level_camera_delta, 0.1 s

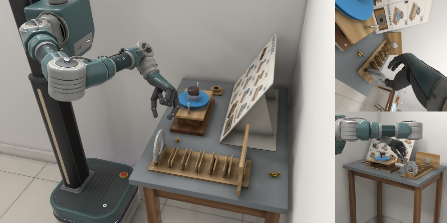R -49 616 889, -18 73 -65, 97 3 -24, 31, tips 15 24 124, 24 70 125, 7 70 125, -10 40 66, -21 39 60. Base. Camera 1540, -3 56 83, 100 5 0

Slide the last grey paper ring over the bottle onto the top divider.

R505509491505505496499t500500500i500500500m500500500r500500500l500500500 B500500500
